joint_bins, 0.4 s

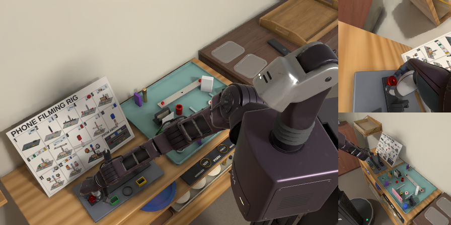R joints 22 27 -34 59 10 -39 44, 526 -279 35, -1 -1 -100, 96 -28 -1, 11, tips 16 23 104, 13 57 105, 6 38 58, -8 35 52, -18 35 47. Torso joints 832. Base. Camera 340 337 1184, -11 -64 -76, -98 18 -1

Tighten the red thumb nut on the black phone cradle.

128 128 128 128 128 128 128 59 120 112 132 130 143 132 128 128 128 128 128 128 128 128 128 128 128 128 128
